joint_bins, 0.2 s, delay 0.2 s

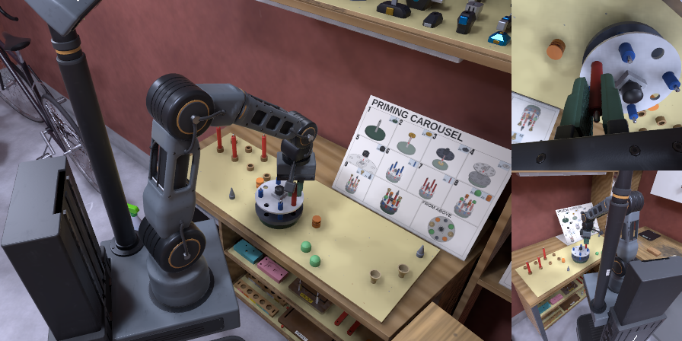R joints -22 5 122 0 53 -51, 390 134 141, 0 0 -100, -96 29 0, 13. Torso joints 531. Base. Camera 79 -675 922, 19 74 -64, 97 -26 -2

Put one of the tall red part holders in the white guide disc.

128 130 129 128 125 128 1 128 128 128 128
